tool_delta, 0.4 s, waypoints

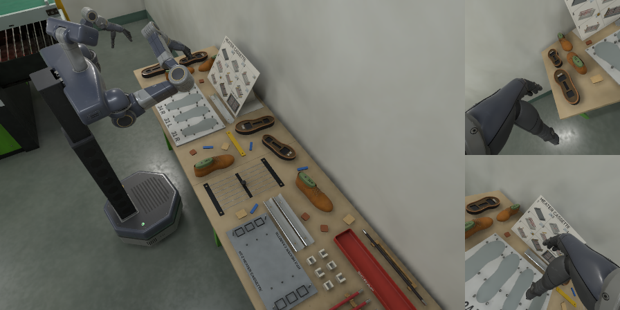R -310 953 1384, 0 100 0, 80 0 60, 96, tips 15 -12 123, 21 106 124, 4 106 125, -13 107 122, -28 104 102. L -702 1027 1678, 0 100 0, -80 0 -60, 96, tips 15 12 123, 21 -106 124, 4 -106 125, -13 -107 122, -28 -104 102. Base. Camera 2129, -2 79 61, 100 2 0

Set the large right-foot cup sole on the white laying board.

R501500500500500500500 L499500500 B572565541
